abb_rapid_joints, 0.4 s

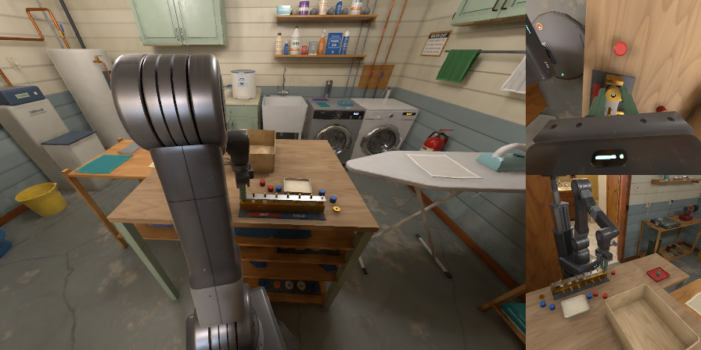R joints 11 18 96 0 66 86, 437 -139 945, 0 0 -100, 99 -13 0, 27. Torso joints 357. Base. Camera -87 -31 1415, 76 -28 -58, -35 -94 0
MoveAbsJ [10.9,18.3,95.8,0.1,66.0,86.5], vmax, fine, tool0;
g_MoveTo 26.7;
Set_torso [356.8];
Set_base [0.0,0.0,0.0];

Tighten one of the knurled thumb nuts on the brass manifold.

MoveAbsJ [11.0,18.4,95.6,0.1,66.1,115.4], vmax, fine, tool0;
g_MoveTo 0.0;
Set_base [-0.1,-0.2,0.0];
